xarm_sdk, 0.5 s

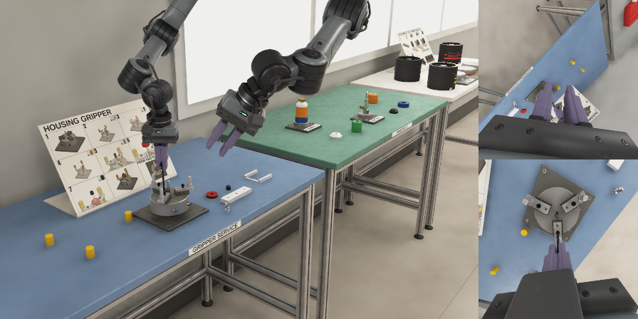R 422 -288 180, 0 0 -100, -30 95 0, 4. L 650 -18 345, 5 -57 -82, 32 -77 55, 22. Base. Camera 1638 402 727, -87 -33 -36, -35 94 -1
right.set_servo_cartesian([422.1, -288.4, 180.4, -179.8, -0.3, -162.4])
right.set_gripper_position(38)
left.set_servo_cartesian([650.2, -18.2, 345.5, 146.1, 8.6, 17.2])
left.set_gripper_position(203)
base.move(0.0, 0.0, 0.0)

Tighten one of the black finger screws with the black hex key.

right.set_servo_cartesian([422.6, -288.1, 171.5, -179.9, -0.2, -162.5])
right.set_gripper_position(37)
left.set_servo_cartesian([650.2, -18.2, 345.6, 146.1, 8.5, 17.2])
